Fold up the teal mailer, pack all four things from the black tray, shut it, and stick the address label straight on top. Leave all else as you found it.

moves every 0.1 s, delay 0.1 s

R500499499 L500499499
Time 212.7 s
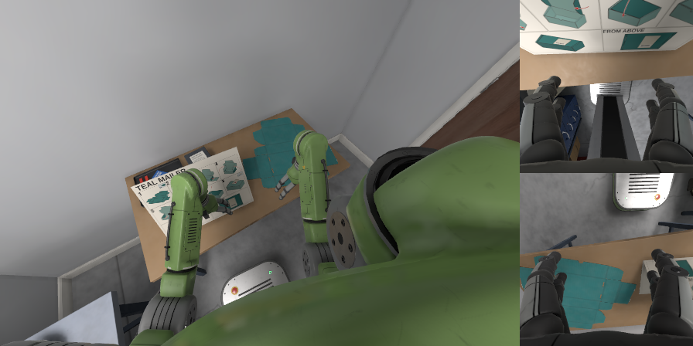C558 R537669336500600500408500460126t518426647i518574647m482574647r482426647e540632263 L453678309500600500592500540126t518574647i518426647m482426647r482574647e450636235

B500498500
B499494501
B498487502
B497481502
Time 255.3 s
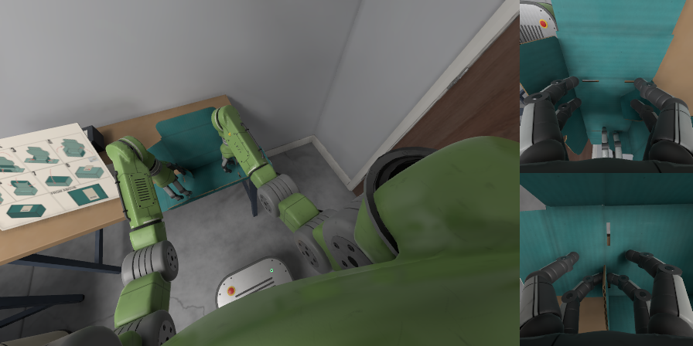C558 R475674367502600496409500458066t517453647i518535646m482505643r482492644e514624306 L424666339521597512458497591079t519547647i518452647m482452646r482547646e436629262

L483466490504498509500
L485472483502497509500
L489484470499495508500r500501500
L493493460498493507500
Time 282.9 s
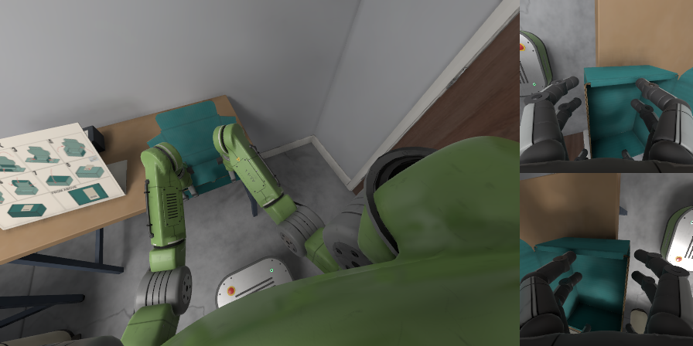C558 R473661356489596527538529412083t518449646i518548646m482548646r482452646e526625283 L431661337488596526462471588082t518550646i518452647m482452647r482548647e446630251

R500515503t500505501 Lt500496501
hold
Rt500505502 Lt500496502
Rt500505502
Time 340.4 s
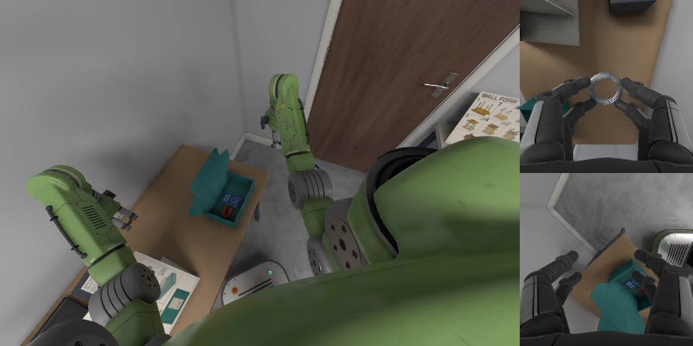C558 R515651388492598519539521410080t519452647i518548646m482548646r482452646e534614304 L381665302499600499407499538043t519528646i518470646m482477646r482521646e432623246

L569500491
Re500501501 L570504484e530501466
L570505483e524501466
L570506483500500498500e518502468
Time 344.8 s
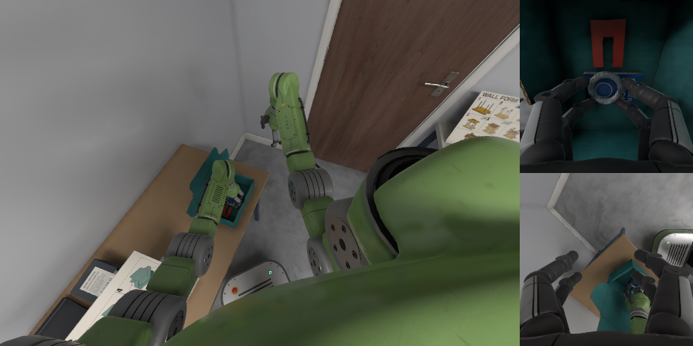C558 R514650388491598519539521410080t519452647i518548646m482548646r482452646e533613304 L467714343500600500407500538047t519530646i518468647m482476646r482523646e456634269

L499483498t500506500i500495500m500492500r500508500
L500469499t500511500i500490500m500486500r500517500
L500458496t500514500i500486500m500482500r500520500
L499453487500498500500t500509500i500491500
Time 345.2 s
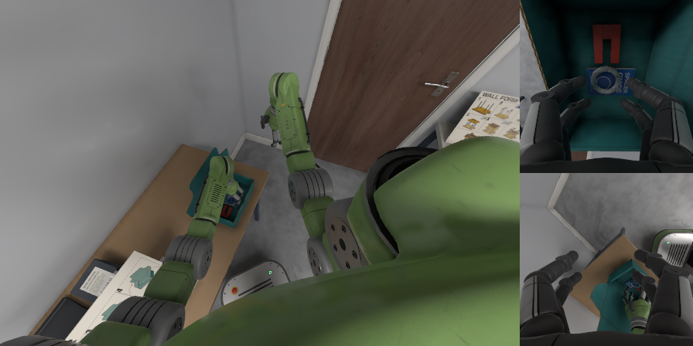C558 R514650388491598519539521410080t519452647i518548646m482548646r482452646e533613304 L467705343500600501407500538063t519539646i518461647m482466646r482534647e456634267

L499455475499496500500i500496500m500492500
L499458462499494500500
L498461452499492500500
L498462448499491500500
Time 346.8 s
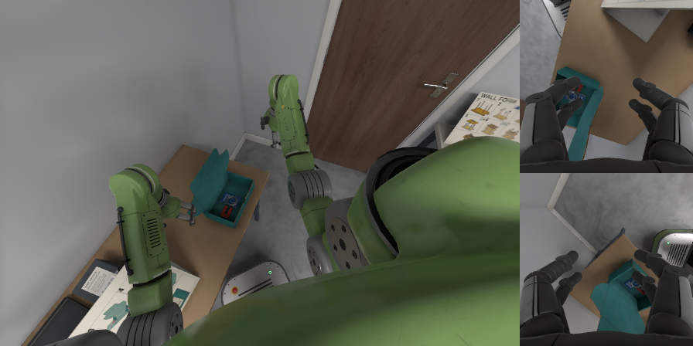C558 R514652389491598519539521410080t519452647i518548646m482548646r482452646e533614304 L427661301501600500400501492075t519546646i518454647m482455646r482545647e449622229

L437500507500492501500
L437499507500491501500
Re500501501 L438500506501491501500e473493525
L439501502501492502500
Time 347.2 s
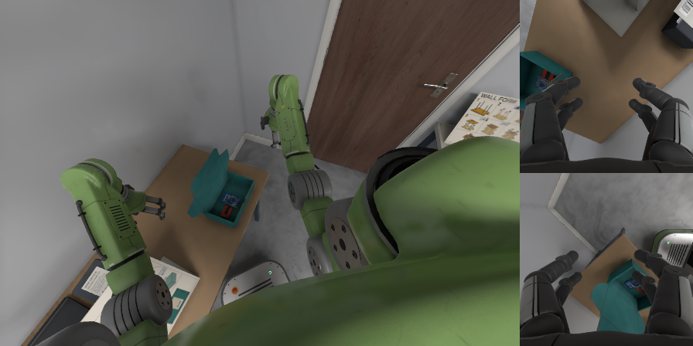C558 R514651389491598519539521410080t519452647i518548646m482548646r482452646e533615304 L400661305501600500402501479075t519546646i518454647m482455646r482545647e440621241

L442504496500492502500
L448509483500491501500
L453513471501491501500
L456515465501492501500
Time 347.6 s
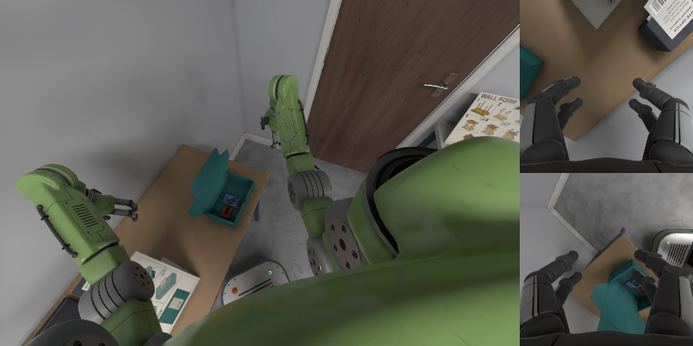C558 R515652388492598519539521410080t519452647i518548646m482548646r482452646e533615304 L379663303501600500405501468075t519546646i518454647m482455646r482545647e429619247

L456515464500492501500
L457516464500492501500
L460516467500493501500
L475509480500495501500
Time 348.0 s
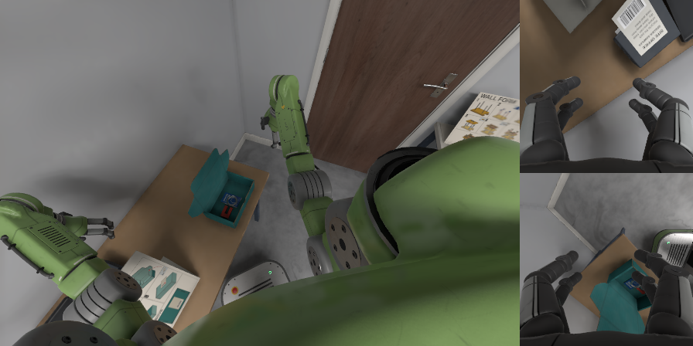C558 R514652389491598519539521410080t519452647i518548646m482548646r482452646e533615305 L357671286501600501410501456075t519546646i518454647m482455646r482545647e421622244

L492502493
hold
hold
hold
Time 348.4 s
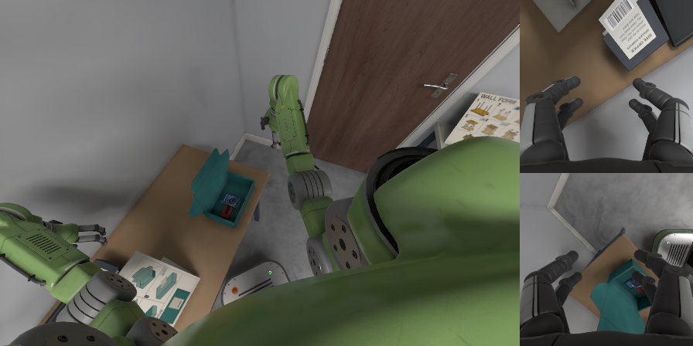C558 R515652389492598519539521410080t519452647i518548646m482548646r482452646e534615304 L353673283500600501412501453075t519546646i518454647m482455646r482545647e418623243

hold
L500500499
L499500499
hold
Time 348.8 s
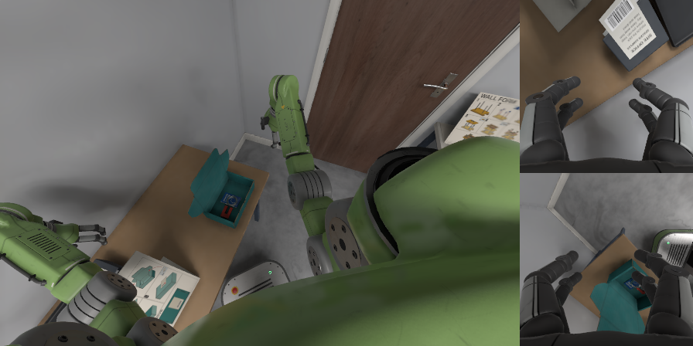C558 R514652389492598519539521410080t519452647i518548646m482548646r482452646e533615304 L353673283500600501412500453075t519546646i518454647m482455646r482545647e418623243

hold
hold
B503497499
B512489496
B523478493
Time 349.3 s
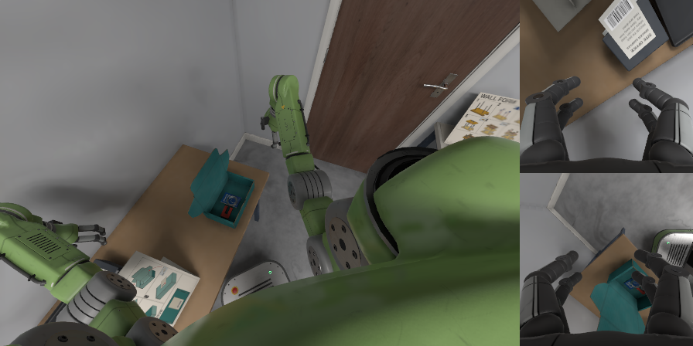C558 R515651389492598519539521410080t519452647i518548646m482548646r482452646e534615305 L353673283500600501412501453075t519546646i518454647m482455646r482545647e418623244

B533469491
B538465490
B538465489
B532469490
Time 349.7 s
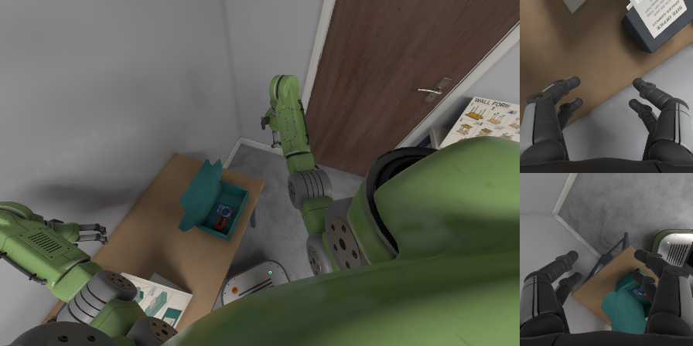C558 R515651390492598520539521410080t519452647i518548646m482548646r482452646e534615307 L353673284500600501412501453075t519546646i518454647m482455646r482545647e419623245

L499499494500500500500 B523478493
B511490497
L497499489
hold
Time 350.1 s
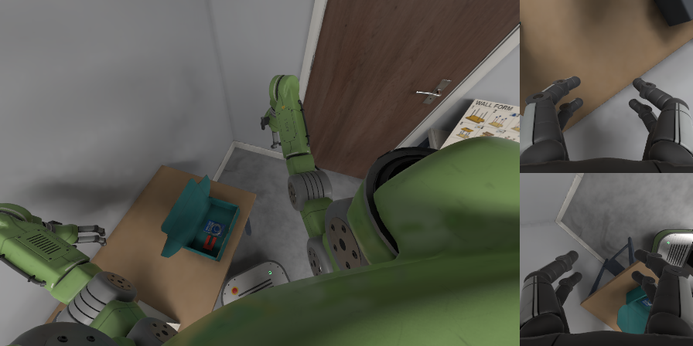C559 R514653386491598519539521410080t519452647i518548646m482548646r482452646e532615299 L352673280499600499412499453075t519546646i518454647m482455646r482545647e417623238

hold
hold
hold
hold
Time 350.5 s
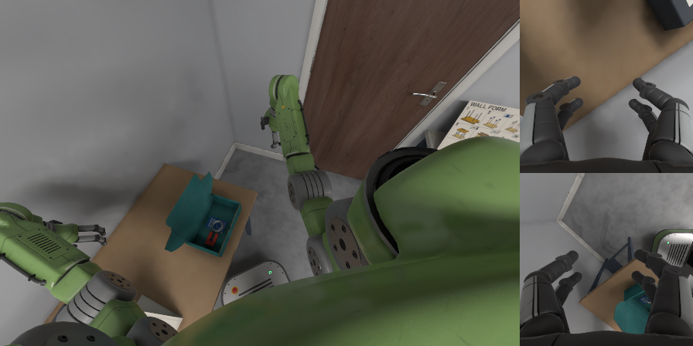C558 R515651390492598520539522411080t519452647i518548646m482548646r482452646e534615307 L353673284500600501412501453075t519546646i518454647m482455646r482545647e419623246

hold
hold
hold
L494504471500496500500
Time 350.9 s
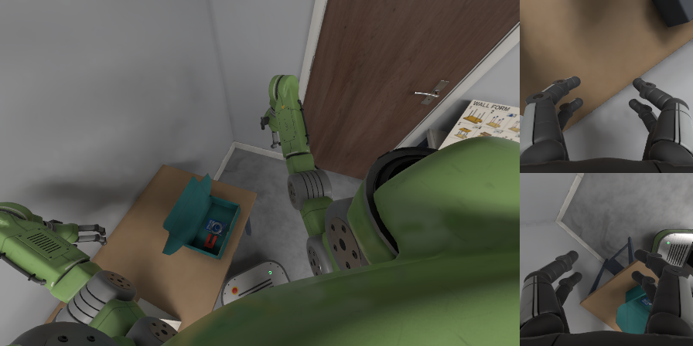C558 R514652388491598519539521410080t519452647i518548646m482548646r482452646e533615303 L352673282500600500412500453075t519546646i518454647m482455646r482545647e418623242

L490508448500491499500
L489510439500489499500
L489510439499489500500
L489510439499490500500
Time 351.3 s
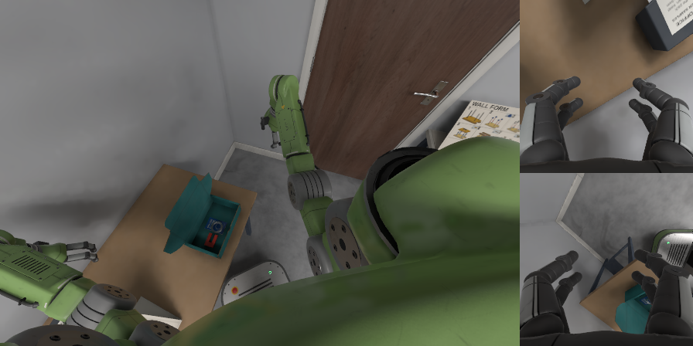C558 R515652389492598519539521410080t519452647i518548646m482548646r482452646e534615305 L349676266501600501417501444075t519546646i518454647m482455646r482545647e419625237

L489510438499490499500
L488509438499489499500
L488509438498489500500
L489511439498490500500
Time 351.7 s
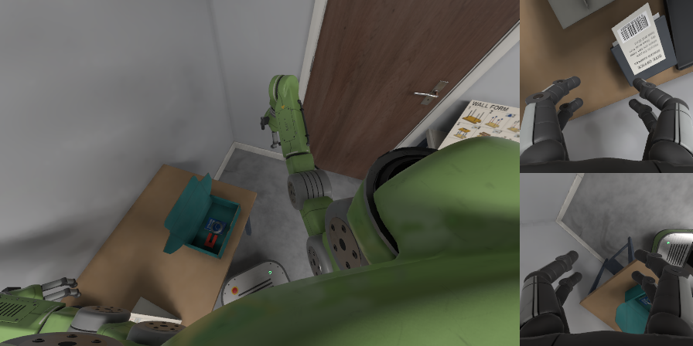C558 R514652389491598519539521410080t519452647i518548646m482548646r482452646e533615305 L344680242502600500426502433075t519546646i518454647m482455646r482545647e418626228

L489512440499490500500
L490513439499489500500
L490513439498489500500
L490514440498490500500
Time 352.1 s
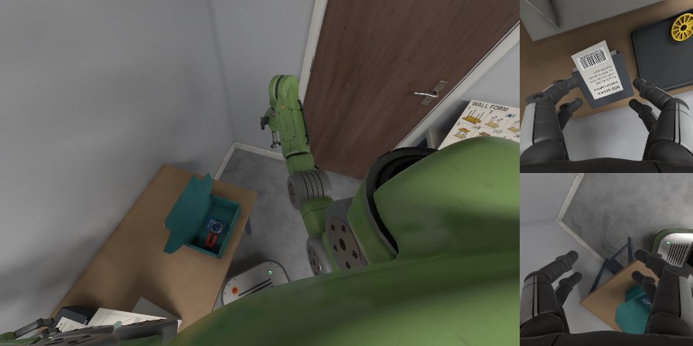C558 R514652389492598519539521410080t519452647i518548646m482548646r482452646e533615305 L338686212503600500439502420075t519546646i518454647m482455646r482545647e413627220

L491514441499490500500
L493516447499490500500
L495518453499491500500
L497519457499492500500
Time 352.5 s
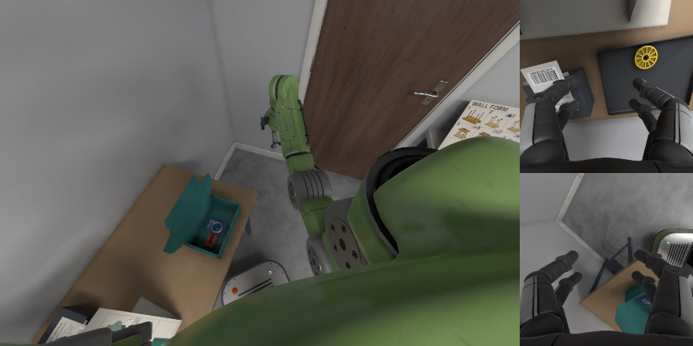C558 R515652389492598519539521410080t519452647i518548646m482548646r482452646e534615305 L334692190504600500451502413075t519546646i518454647m482455646r482545647e405625210

L498519460499492500500
L498520461498493501500
L498519464498493501500
L499511477
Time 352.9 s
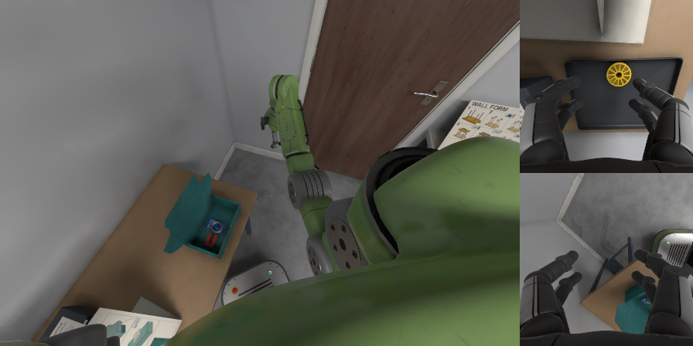C558 R515652389492598519539521410080t519452647i518548646m482548646r482452646e534615305 L332702169505600499463501407075t519546646i518454647m482455646r482545647e398622201

hold
L501499500
hold
hold
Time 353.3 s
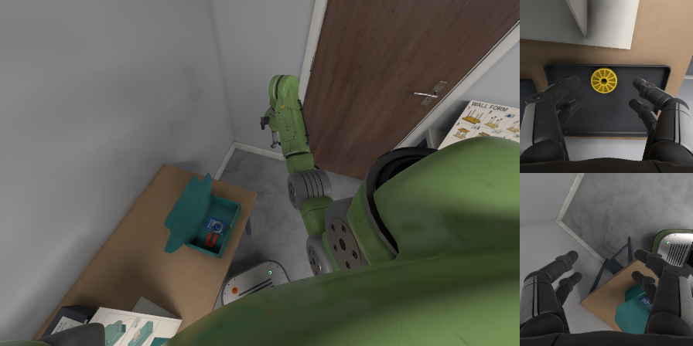C558 R515652389492598519539521410080t519452647i518548646m482548646r482452646e534615306 L332705164505600499467500406075t519546646i518454647m482455646r482545647e395621197

hold
L502518501t500494500i500505500m500505500r500495500
L503535502
L502533502t500495500i500505500m500505500r500495500
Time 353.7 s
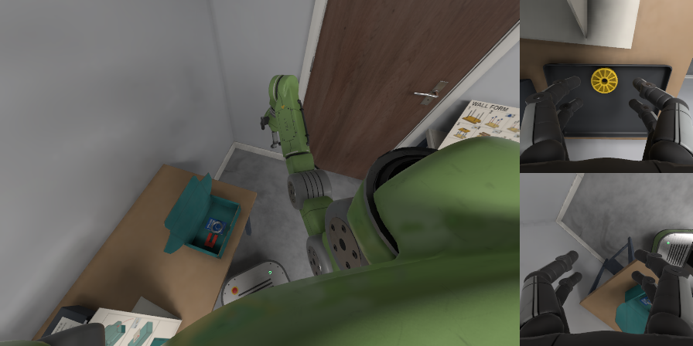C558 R514652389492598519539521410080t519452647i518548646m482548646r482452646e533615305 L332708164505600498467500406073t519544646i518455647m482456646r482544647e394621197

L500521501t500499500i500501500m500501500r500499500
L501510500t500495500i500507500m500507500r500493500
Lt500498500i500502500m500502500r500498500
Lt500497500i500505499m500506500r500494500
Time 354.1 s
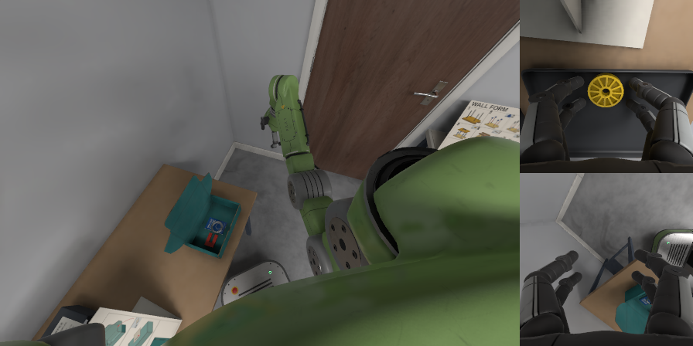C558 R515652389492598519539521410080t519452647i518548646m482548646r482452646e534615305 L332718164505600498467500406063t519539646i518460647m482460646r482539646e389617195

Lt500501500i500500499m500501500r500500501
Lt500498500i500503500m500503500r500497500
Lt500495500i500505500m500505500r500495500
hold
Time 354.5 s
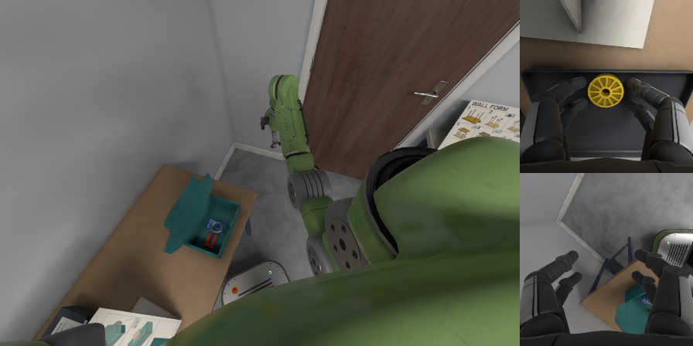C558 R514652389492598519539521410080t519452647i518548646m482548646r482452646e533615305 L332718164504600498467500406058t519537646i518464646m482462646r482537646e389617194

L503501501t500495500i500505500r500495500
Lt500495500i500505500m500505500r500495500
Lt500495500i500505500r500495500
Lt500495500i500504500m500505500r500495500
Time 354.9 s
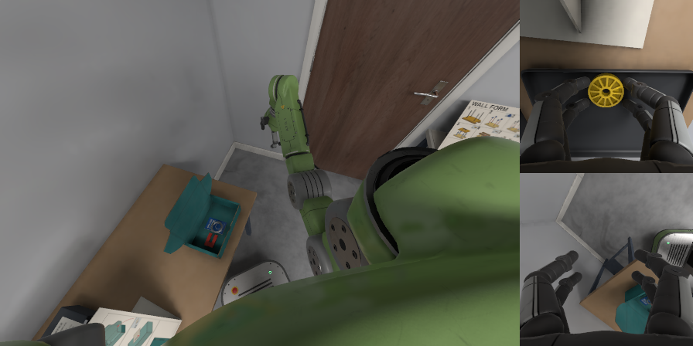C558 R514652389492598519539521410080t519452647i518548646m482548646r482452646e533615305 L332718164504600498467500406045t519531646i518470646m482466646r482534646e389617194

Lt500496500i500504500r500495500
Lt500496500i500504500m500504500r500495500
Lt500496500i500504500m500504500
Lt500501500i500499500m500504500r500495500
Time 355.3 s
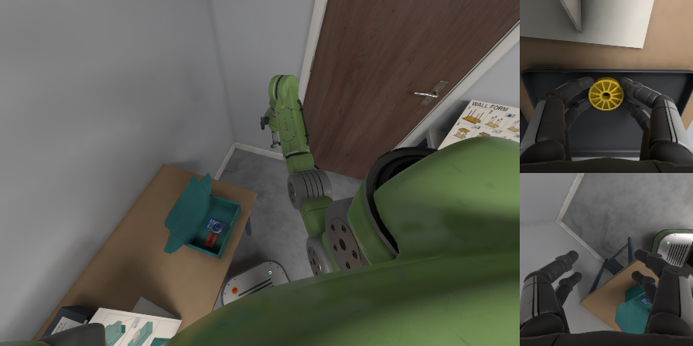C558 R514652389492598519539521410080t519452647i518548646m482548646r482452646e533615305 L332718164504600498467500406035t519525647i518474646m482469646r482530646e389617194

Lt500498499i500503499r500497499
Lt500493498i500510497m500509498r500490498
Lt500488497i500517495m500516496r500484496
L503500500t500489497i500517495m500517496r500483496
L503497500
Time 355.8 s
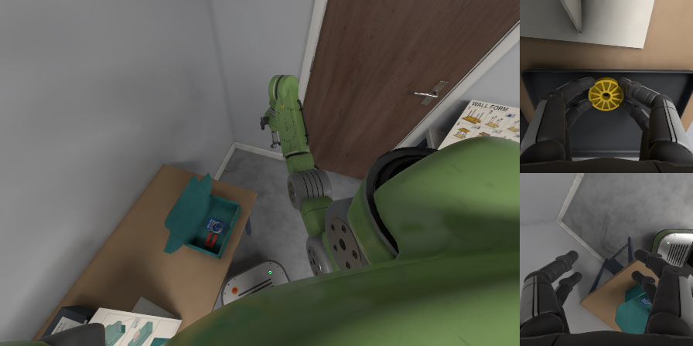C558 R514652389492598519539521410080t519452647i518548646m482548646r482452646e533615305 L332718164504600498467500406031t519523646i518476646m482471646r482528646e389617194

L503492500e505504503
L502484500
L501477500500499500500
L502473500
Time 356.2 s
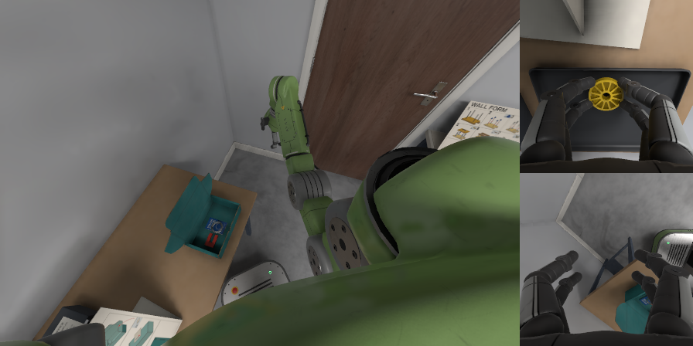C558 R515652389492598519539521410080t519452647i518548646m482548646r482452646e534615305 L332715164505600498467500406031t519523646i518476646m482472646r482528646e392620196

L502471500
L502482500
hold
L501499499
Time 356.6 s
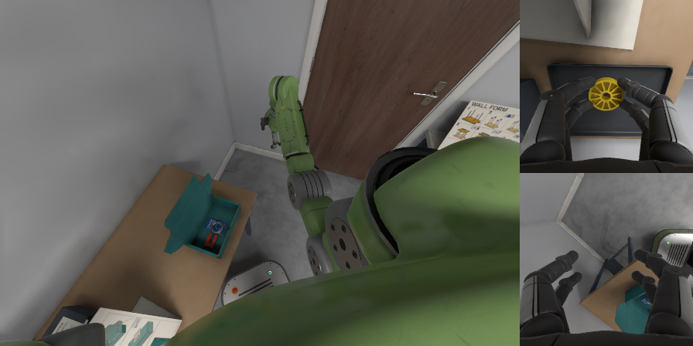C558 R515652389492598519539521410080t519452647i518548646m482548646r482452646e533615305 L332706164504600498468500405031t519523646i518476646m482472646r482528646e396622198

hold
L502497504500502500500
L505488526500508500500
L508479549500514500500
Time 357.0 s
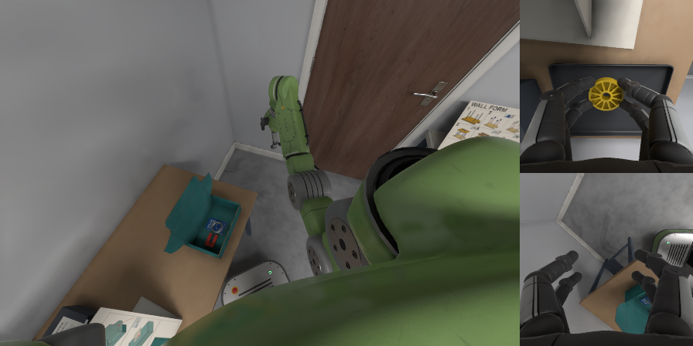C558 R515652389492598519539521410080t519452647i518548646m482548646r482452646e534615305 L333705165505600498466500406031t519523646i518476646m482472646r482528646e397623199

L510474560500517500500
L510473562500517500500
L510474562501517499500
L510476561501518499500
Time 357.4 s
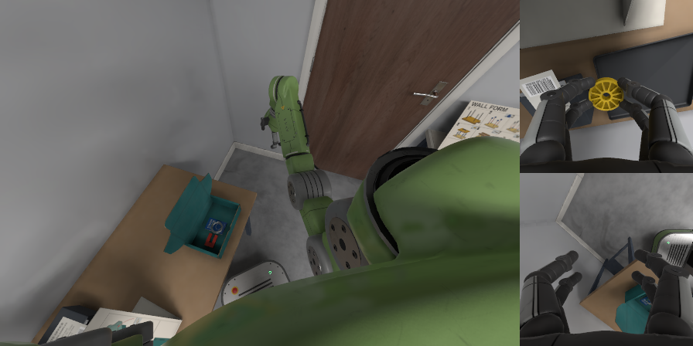C558 R514653389492598519539521410080t519452647i518548646m482548646r482452646e533615305 L336694192504600496443499418031t519523646i518476646m482472646r482528646e407629212

L510477560501518499500
L511478561501518499500
L511479563501517500500
L512479563501517500500
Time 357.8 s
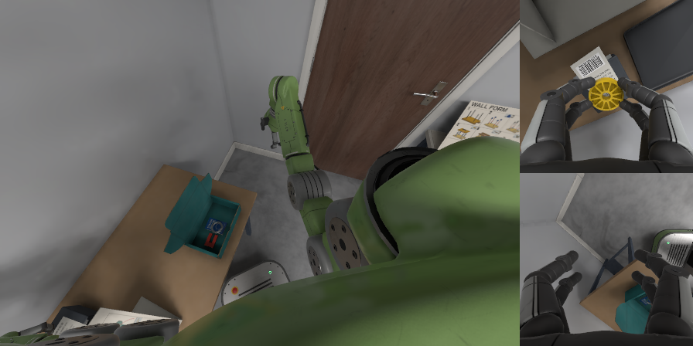C558 R515652389492598519539521410080t519452647i518548646m482548646r482452646e534615305 L341684219503600495423499436031t519523646i518476646m482472646r482528646e415629222

L513479563501518499500
L512479563501518499500
L512479562501518500500
L513479561501517500500
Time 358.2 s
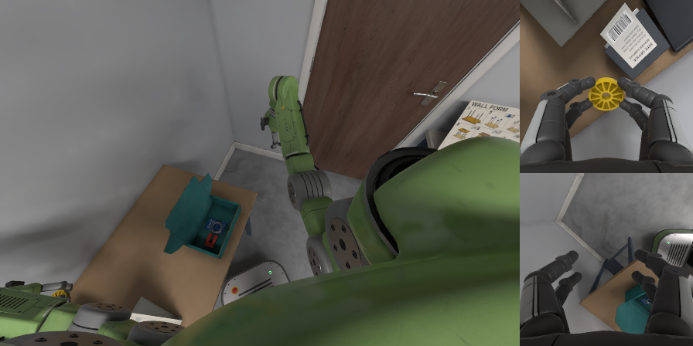C558 R514652389492598519539521410080t519452647i518548646m482548646r482452646e533615304 L345676242502600495411500455031t519523646i518476646m482472646r482528646e418626230

L517478558501517499500
L521478554501517499500
L526478550500516500500
L529478548500515500500
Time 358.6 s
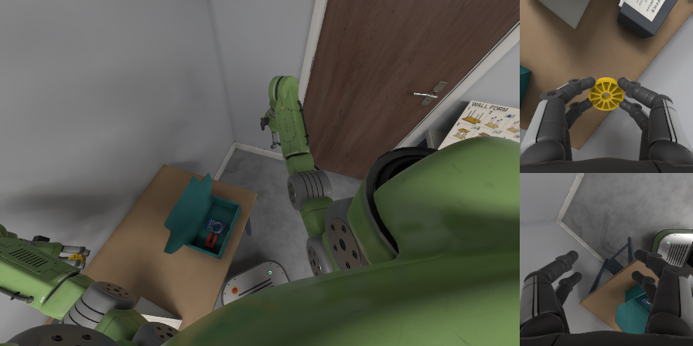C558 R515652389492598519539521410080t519452647i518548646m482548646r482452646e534615304 L352667268501600495402500479031t519523646i518476646m482472646r482528646e420622239

L530478546501515500500
L529478546501516499500
L529478546501516499500
L529478546501515500500
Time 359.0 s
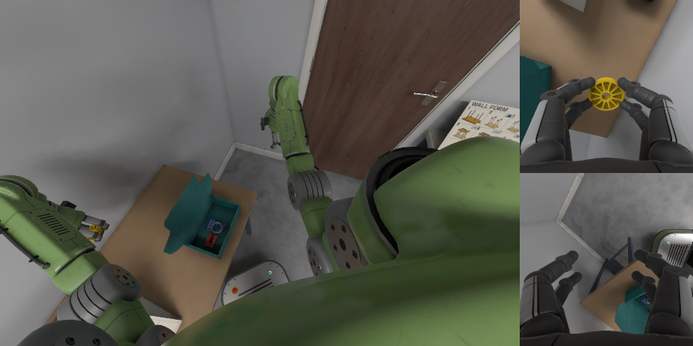C558 R514652389492598519539521410080t519452647i518548646m482548646r482452646e533615304 L366657291499600494400500506031t519523646i518476646m482472646r482528646e423616246

L529479546500515500500
L527480543500515499500
L517487526501509499500
L507495508
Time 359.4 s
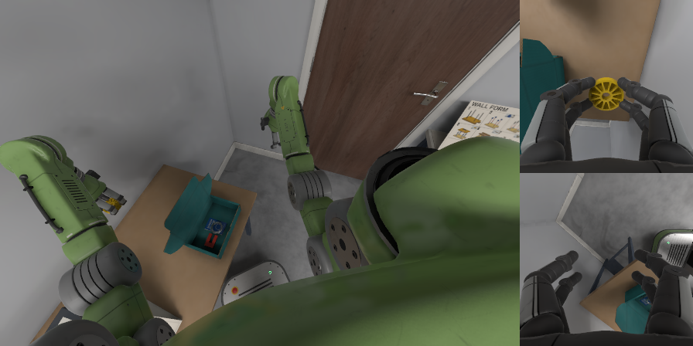C558 R514652389492598519539521410080t519452647i518548646m482548646r482452646e533615304 L378648310498600494404500528031t519523646i518476646m482472646r482528646e425609255

L501499498501500500500
Li501515496m501515496r501483495
hold
B499496505
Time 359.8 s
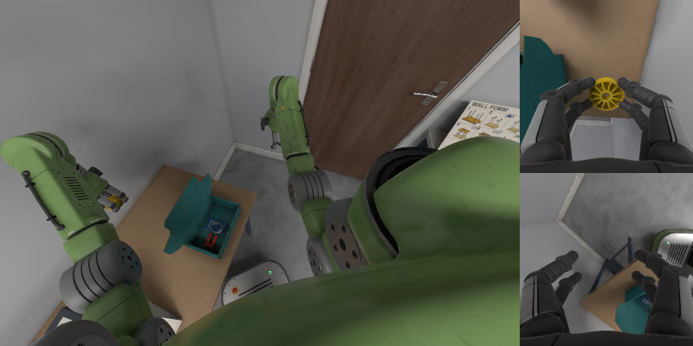C558 R515652389492598519539521410080t519452647i518548646m482548646r482452646e533615304 L379648311498600495404500528031t519523646i518476646m482472646r482528646e425608256

B496489515
L502499500 B492480527
B489473537
B487466547
